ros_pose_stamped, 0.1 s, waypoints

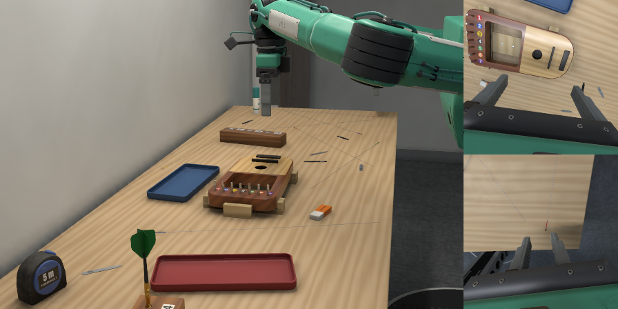R 317 -465 93, 0 0 -100, 10 -100 0, 34. L 556 257 190, 0 0 -100, 0 -100 0, 110. Base. Camera 340 1514 462, 23 -93 -29, -97 -23 -2
right_pose: {position: {x: 0.3171, y: -0.4647, z: 0.0932}, orientation: {x: -0.999, y: -0.048, z: 0.002, w: 0.002}}
right_gripper: {position: 0.0340}
left_pose: {position: {x: 0.5559, y: 0.2569, z: 0.1901}, orientation: {x: -1.000, y: 0.000, z: 0.001, w: 0.000}}
left_gripper: {position: 0.1100}
base: {forward: 0.0000, left: 0.0000, turn_left: 0.000}

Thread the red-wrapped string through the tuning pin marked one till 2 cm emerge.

right_pose: {position: {x: 0.3113, y: -0.4769, z: 0.0549}, orientation: {x: -0.998, y: 0.070, z: 0.002, w: 0.000}}
left_pose: {position: {x: 0.5562, y: 0.2570, z: 0.1896}, orientation: {x: -1.000, y: 0.000, z: 0.001, w: 0.000}}
base: {forward: 0.0002, left: 0.0008, turn_left: 0.000}
